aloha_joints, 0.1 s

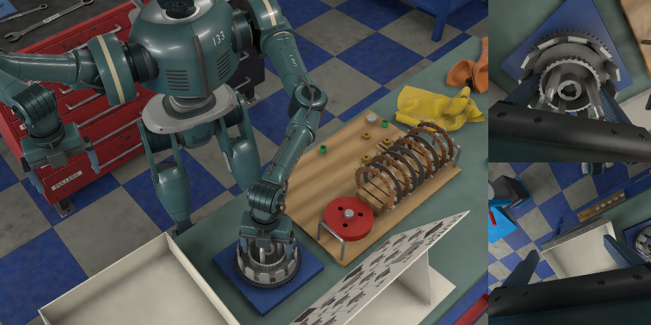R joints -7 118 26 105 -58 99 -155, 360 -389 1187, 0 0 -100, 0 100 0, 110. L joints 81 -3 -82 47 77 -90 14, 565 -23 932, 0 0 -100, 59 81 0, 94. Torso joints 415. Base. Camera 1205 -299 2032, -63 23 -74, 41 91 -6
[1.410, -0.054, -1.423, 0.821, 1.350, -1.571, 0.236, 0.85, -0.119, 2.055, 0.453, 1.826, -1.019, 1.722, -2.702, 1.00, 0.415, 0.000, 0.000, 0.000]

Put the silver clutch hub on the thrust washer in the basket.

[1.409, -0.054, -1.422, 0.819, 1.349, -1.571, 0.235, 0.94, -0.119, 2.055, 0.453, 1.826, -1.019, 1.722, -2.702, 1.00, 0.415, 0.000, 0.000, 0.000]
